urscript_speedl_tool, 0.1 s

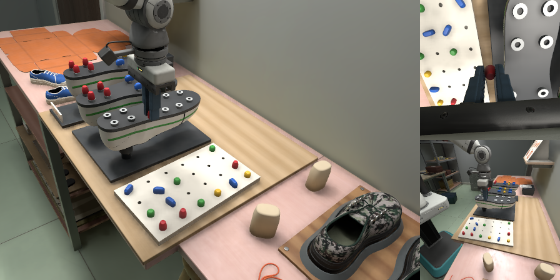R -95 382 614, 0 100 0, -64 0 77, 14. Camera 558, 5 59 81, 100 -9 0

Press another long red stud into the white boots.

speedl(in_tool([0.144, 0.157, -0.041, 0.00, 0.00, 0.00]), a=5)
rq_move(255)
